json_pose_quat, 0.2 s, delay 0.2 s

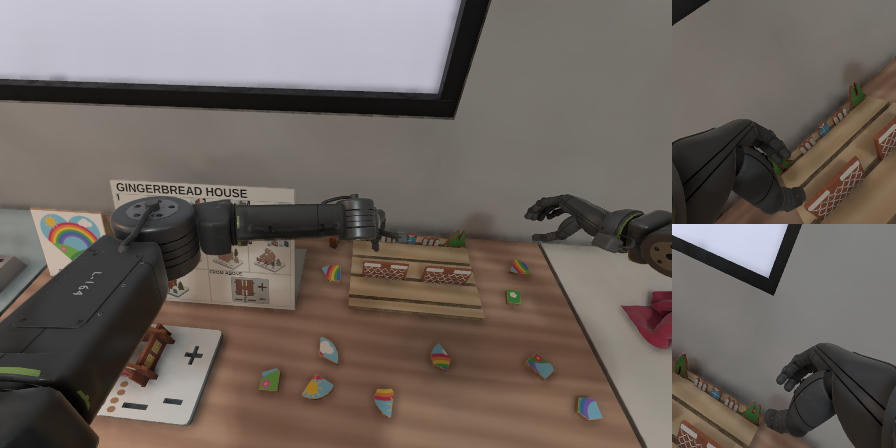R 542 -340 301, 30 36 -88, 94 4 33, 30, tips 12 18 104, 18 60 105, 4 60 105, -11 61 102, -23 62 92. L 582 -53 184, 5 -16 -99, -98 16 -8, 36, tips 13 -15 104, 18 -64 105, 4 -64 105, -11 -64 102, -23 -65 92. Base. Camera 134 5 700, 69 6 -72, 9 -100 0
{"right": {"position": [0.542, -0.340, 0.301], "rotation": [0.011, -0.651, -0.720, -0.240], "gripper": 0.030, "thumb": [0.012, 0.018, 0.104], "index": [0.018, 0.060, 0.105], "middle": [0.004, 0.060, 0.105], "ring": [-0.011, 0.061, 0.102], "little": [-0.023, 0.062, 0.092]}, "left": {"position": [0.582, -0.053, 0.184], "rotation": [0.032, 0.644, -0.761, 0.079], "gripper": 0.036, "thumb": [0.013, -0.015, 0.104], "index": [0.018, -0.064, 0.105], "middle": [0.004, -0.064, 0.105], "ring": [-0.011, -0.064, 0.102], "little": [-0.023, -0.065, 0.092]}, "base": [0.000, 0.000, 0.000]}

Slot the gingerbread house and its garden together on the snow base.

{"right": {"position": [0.542, -0.340, 0.300], "ring": [-0.011, 0.060, 0.102]}, "left": {"position": [0.588, -0.109, 0.133], "rotation": [0.045, 0.639, -0.766, 0.053]}}
